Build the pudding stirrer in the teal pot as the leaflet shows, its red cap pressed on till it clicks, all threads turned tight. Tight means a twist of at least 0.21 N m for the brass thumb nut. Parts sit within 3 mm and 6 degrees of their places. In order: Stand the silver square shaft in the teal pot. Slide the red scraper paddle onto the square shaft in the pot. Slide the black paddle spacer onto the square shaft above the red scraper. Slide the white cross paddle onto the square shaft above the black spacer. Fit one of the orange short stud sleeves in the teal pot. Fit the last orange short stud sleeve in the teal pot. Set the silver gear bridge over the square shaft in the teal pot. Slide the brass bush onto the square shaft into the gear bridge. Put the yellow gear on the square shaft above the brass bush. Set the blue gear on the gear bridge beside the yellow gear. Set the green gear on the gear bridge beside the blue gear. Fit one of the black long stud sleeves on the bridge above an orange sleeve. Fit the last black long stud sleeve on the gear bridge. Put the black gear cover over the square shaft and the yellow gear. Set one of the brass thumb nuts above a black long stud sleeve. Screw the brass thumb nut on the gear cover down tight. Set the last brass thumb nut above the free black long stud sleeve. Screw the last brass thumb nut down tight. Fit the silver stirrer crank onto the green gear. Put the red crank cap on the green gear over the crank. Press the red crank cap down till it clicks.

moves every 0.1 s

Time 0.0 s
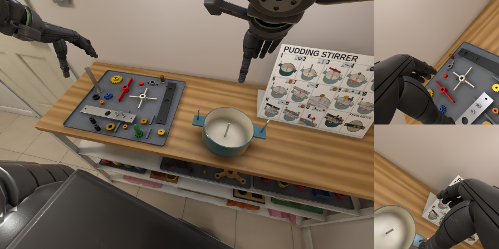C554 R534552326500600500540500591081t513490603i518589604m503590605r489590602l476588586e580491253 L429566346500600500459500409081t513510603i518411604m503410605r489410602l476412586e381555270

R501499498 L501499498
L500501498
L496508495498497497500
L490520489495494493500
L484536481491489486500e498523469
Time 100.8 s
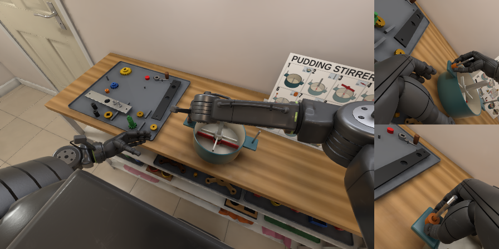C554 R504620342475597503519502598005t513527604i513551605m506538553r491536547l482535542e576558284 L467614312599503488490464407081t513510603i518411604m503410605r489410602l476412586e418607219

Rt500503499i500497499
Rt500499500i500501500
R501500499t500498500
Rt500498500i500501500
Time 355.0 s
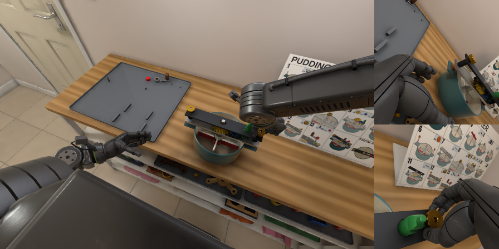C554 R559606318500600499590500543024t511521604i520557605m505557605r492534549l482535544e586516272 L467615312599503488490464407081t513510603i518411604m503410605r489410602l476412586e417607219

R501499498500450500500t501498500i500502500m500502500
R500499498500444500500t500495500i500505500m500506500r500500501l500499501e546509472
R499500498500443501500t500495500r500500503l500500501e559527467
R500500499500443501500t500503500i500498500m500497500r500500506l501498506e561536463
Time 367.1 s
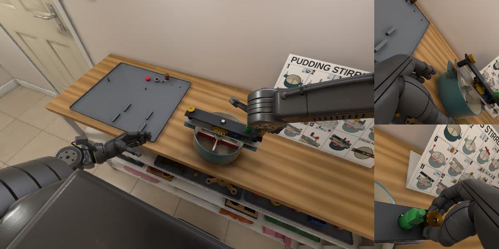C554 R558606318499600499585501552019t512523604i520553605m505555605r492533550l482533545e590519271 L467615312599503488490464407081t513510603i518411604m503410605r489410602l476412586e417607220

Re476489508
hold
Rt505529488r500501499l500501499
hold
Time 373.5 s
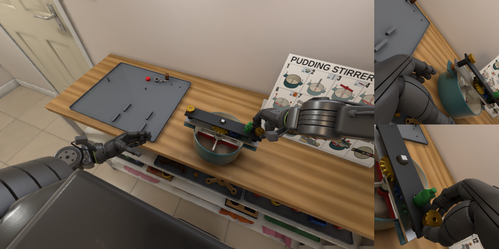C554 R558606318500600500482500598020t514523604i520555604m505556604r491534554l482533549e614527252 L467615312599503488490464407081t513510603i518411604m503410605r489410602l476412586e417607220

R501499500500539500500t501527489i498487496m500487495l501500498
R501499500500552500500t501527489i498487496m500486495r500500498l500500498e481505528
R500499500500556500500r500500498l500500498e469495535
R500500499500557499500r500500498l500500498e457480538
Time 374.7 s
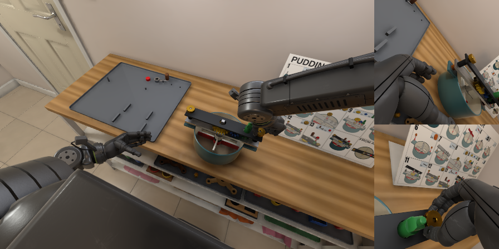C554 R558606318500600499593500536019t512523604i520554605m506556605r492535548l482535543e585517273 L467615311599503488490464407081t513510603i518411604m503410605r489410602l476412586e417606219

Rt502521492i499491497m499489495
Rt501507498i500497499m500496499l500499500
R502499498500495500500t500499500i500501500m500501500r500499501l500499501
R501499498501479500500t500499500i499501500
R501500498501461501500t499499500i499502500m500502500e519491484
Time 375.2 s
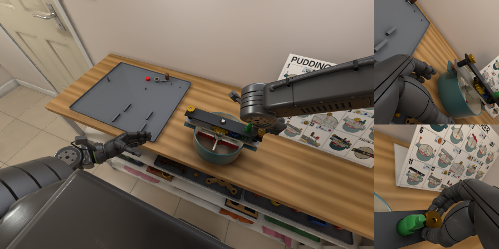C554 R559606318500600500588500547024t513520604i520556605m506557605r492534549l481534544e585516272 L467615311599503488490464407081t513510603i518411604m503410605r489410602l476412586e417607219

R501500498500448501500t499499500i500502500m500503500e531495477
R500500498500443501500t499495500i500506500m500506500r500500501l501500501e547510472
R500499498500442500500t500494500i500506500r500499502l500500502e559528466
R500499499501442501500t501504500i500498500m499496500r500500507l501499506e560535462
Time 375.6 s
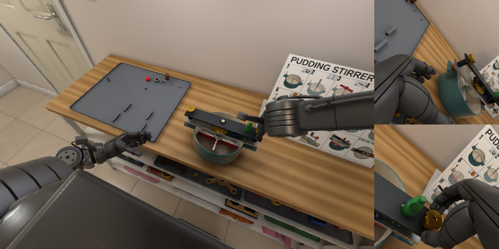C554 R558606318500600498542501591034t512516604i520561605m506562605r492534550l482534545e599518264 L467615312599503488490464407081t513510603i518411604m503410605r489410602l476412586e417607220

R500499499501442501500i500496500m499495500r500500506e552534461
R500499499502444501500m500495500e539526465
R500499499502459500500t500501500i500496500m500495500e525518475
R500498499502477500500t500499500m500495500
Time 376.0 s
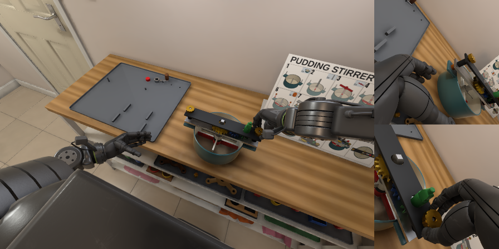C554 R558606318500600499485501599023t513521605i520557605m505556606r492534556l482533550e613527253 L467615312599503488490464407081t513510603i518411604m503410605r489410602l476412586e417606220

Rt500506499i500498500m500498499
R499499499501502501500t501517495i499493498m500493496r500500498l500500498
R499499498500520500500t502527490i498488496m499488494
R499499499500538500500t503528488i498487495m499487494r500500497l500500498
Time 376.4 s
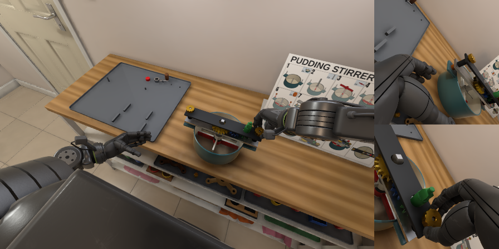C554 R558606318500600499494501600019t512524604i520556605m505554605r492534554l482533548e614529252 L467614312599503488490464407081t513510603i518411604m503410605r489410602l476412586e417607220

R499499499500551500500t504528489i498486495m499486494l501500498e481504528
R499498500501556500500i498485495r500500498e470495535
R499498499501558499500r500500498l500500498e458481539
R500499499500558499500m501488495r500500498l500500498e446470539
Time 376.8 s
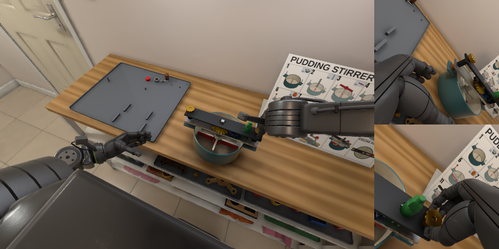C554 R558607318499600499563501578018t511524604i521555605m504553604r492534551l482533546e601526266 L467615312599503488490464407081t513510603i518411604m503410605r489410602l476412586e417607220

R500499499500558499500e438464535
R500498499500555499500t504522493i498489497m500491497r500500499e436466529
R500498500500538498500t502508498i499497499m499497499
R500498500500516499500t500499500i500501500m499500500r500500501l500500501
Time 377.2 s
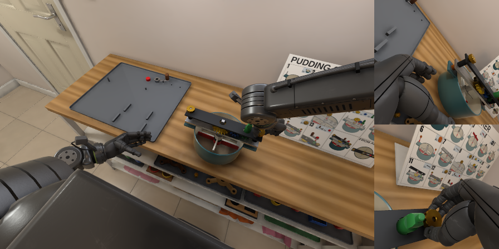C554 R559606318500600499592501540020t510523604i521556605m504554605r492534550l482533545e587518272 L467615312599503488490464407081t513510603i518411604m503410605r489410602l476412586e418607220

R501499499500487500500i500501500m500501499e500492495
R501499499501464500500t501498500i500502500m500501499
R501499499501449500500t501498500i500502500m500502500
R500499499500444500500t501495500i500506500m500506500r500500501l500500501e547510472
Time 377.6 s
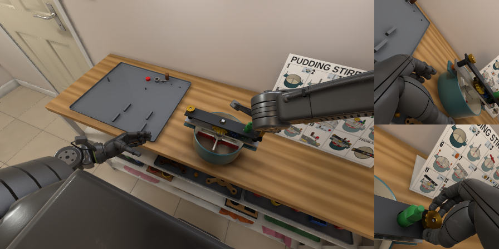C554 R559606318500600500568500573026t511519604i521559605m504557605r492534551l482533546e590515269 L467615312599503488490464407081t513510603i518411604m503410605r489410602l476412586e417607220

R500499498500443500500t501494499m501507500r500500502e558527467
R500500498500443501500t502503500i499497500m502498500r500500504l500500504e560536463
R501500498501443501500t501506500i499494500m501496500e552534461
R501499499501446501500t501505500e539526465
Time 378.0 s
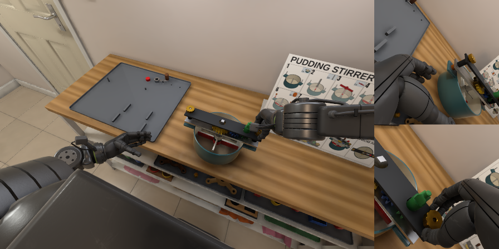C554 R558606318500600498507502600024t513521604i520557605m505558605r492533555l482533550e608524258 L467615312599503488490464407081t513510603i518411604m503410605r489410602l476412586e417607220

R501499499502461501500t500504500i500496500m500501500
R500499499501479501500t500499500i499500500m500501500e514512486
Rt500511498i499496499m500496499r500500499l500500499
R500500500500503500500t501521493i499490497m500490497r500500497l500500498
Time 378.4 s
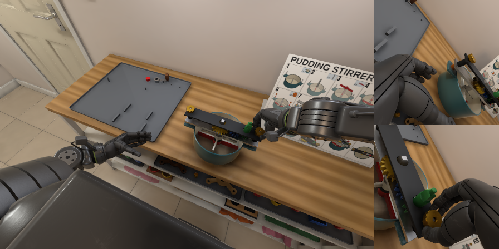C554 R558606318500600499481501598022t514523604i519556605m505557605r492534555l482533550e615529251 L467615312599503488490464407081t513510603i518411604m503410605r489410602l476412586e417607220

R501500500500520500500t500516495i500492498m500493498l501500498
R501500500500539500500t500517495i499492498m500493498r500500497l501500498e490507518
R501499500500552500500t501520493i498491497m499492497l501500498e480501528
R501499500500557500500t501522492i498490497m499490496r500500498l500500498e470494535
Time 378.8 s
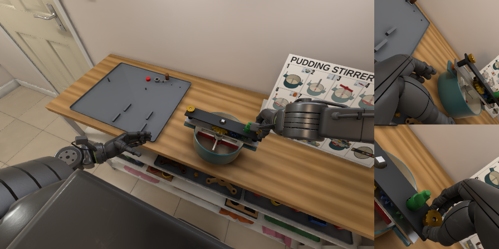C554 R558606318499600499534501594020t513523604i520555605m505556604r492533551l483533547e610530259 L467615312599503488490464407081t513510603i518411604m503410605r489410602l476412586e417607220

R501499499500557499500t502525490i498488496m499489495r500500498l500500498e458481538
R501499499500557499500t502526489r500500498l500500498e447470538
R501499498500557499500t502528488i498486495m500487495r500500498e439463534
R502499498500555499500t501522492i499489497m500490497e438466528
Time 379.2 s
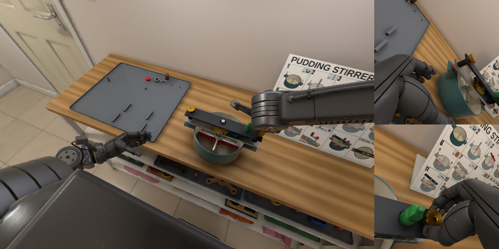C554 R558606318499600499581501559019t513524604i520555605m505556604r492533549l482533545e596523269 L467615312599503488490464407081t513510603i518411604m503410605r489410602l476412586e417607220

R502499498500538499500t500507498i500496499m500497499r500500501
R502499498500516499500t500499500i500501500m499500500l500500501e477488507
R502499498500486500500t500499500i499502500m500501500
R502499498501463500500t501499500i499502500m500502500
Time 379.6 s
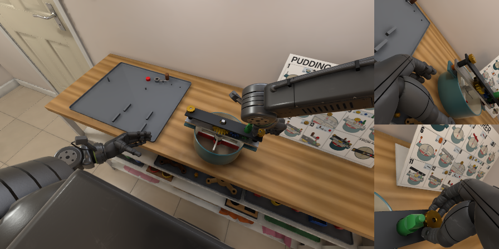C554 R559606318500600499588501548024t514520604i520556605m504557605r492533550l482533546e586516272 L467615311599503488490464407081t513510603i518411604m503410605r489410602l476412586e417607219

R501500498501449500500t500499500i500503500m500503500
R500500498500444500500t499496500i500505500m500505500r500500501l500500501e545510473
R499500499500442500500t498495500i500505500r500500502e557526467
R499499499500442501500t499503500i500498500m501498500r499500505l500500504e560535462
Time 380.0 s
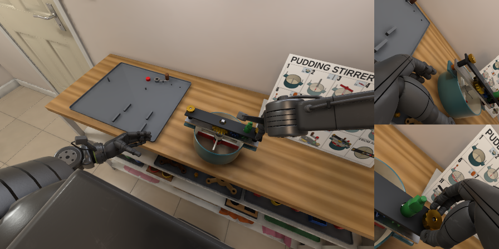C554 R558606318500600498541501591033t513516604i520561605m504561605r492533552l482533547e599518264 L467615312599503488490464407081t513510603i518411604m503410605r489410602l476412586e417607220

R500499499501442501500t499506500m501495500e552534461
R500499498502445501500i500496500e539525465
R500499499502460501500t500505500i500496500m500496500e525517475
R500498500502477501500t500501500i500501500m500501500
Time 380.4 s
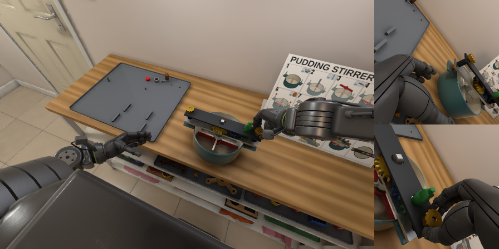C554 R558606318500600499485501599023t513522605i520558605m505557605r491533555l482533550e613527253 L467615312599503488490464407081t513510603i518411604m503410605r489410602l476412586e417606220

R499499500501492500500t501510497i499495499m500496499r500501499l500500499
R499499499501502500500t502521492i499490497m500491496r500500498l500500498
R499499499500520500500t503529488i498486496m499487495r500500497l501500498
R500499499500538500500l501500498
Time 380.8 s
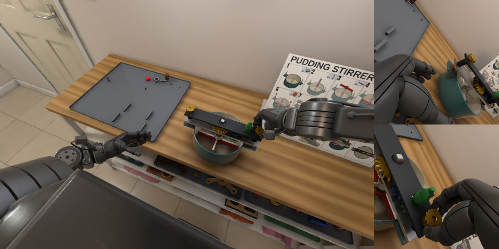C554 R558606318500600499500501600019t512524604i520557605m504555604r491533553l482533548e613530254 L467614312599503488490464407081t513510603i518411604m503410605r489410602l476412586e417607220

R499499500500552500500i498485495m500488495r500500498l501501498e482504528
R500499500500557500500r500500498e471496535
R499499500500558499500r500500498l500500498e459483539
R500499499500558499500e446470539
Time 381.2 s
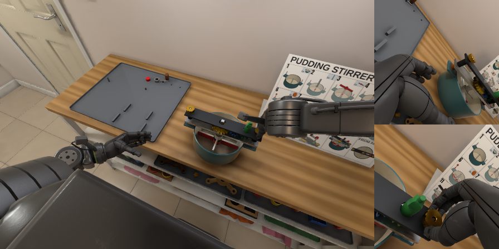C554 R558607318499600499556502583019t511524604i520555605m506555604r492533551l482534546e606529263 L467615312599503488490464407081t513510603i518411604m503410605r489410602l476412586e417607220

R500499499500558498500i498487496r500500498l500500498e437464536
R500498499500555498500e436465529
R500498499501540498500
Rt506528489r500501499l500501499e476488508
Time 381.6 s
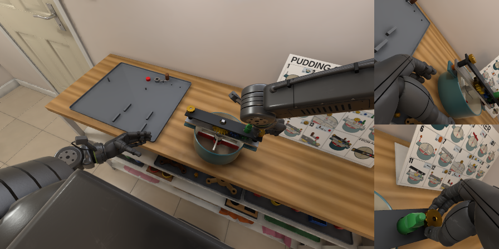C554 R559607318500600499592500539019t510524604i520556605m506555604r492533549l482534544e587518272 L467615312599503488490464407081t513510603i518411604m503410605r489410602l476412586e418607220

hold
hold
hold
R501498500500499500500t505522492i498490497m499491497r500501499
